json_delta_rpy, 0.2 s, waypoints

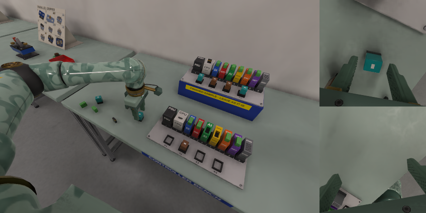R 452 -469 251, 0 0 -100, -70 -71 0, 110. L 471 252 47, -1 0 -100, -100 -3 1, 50. Base. Head 22 47. Camera 157 30 482, 64 26 -73, 37 -93 0

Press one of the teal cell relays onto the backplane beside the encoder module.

{"right": {"position": {"x": 0.0, "y": -0.2, "z": -0.1}}, "left": {"position": {"x": -0.5, "y": -0.4, "z": -13.5}, "rotation": {"roll": 0.0, "pitch": -0.1, "yaw": 0.0}}, "base": {"forward": -0.2, "left": 0.0, "turn_left": 0.0}}
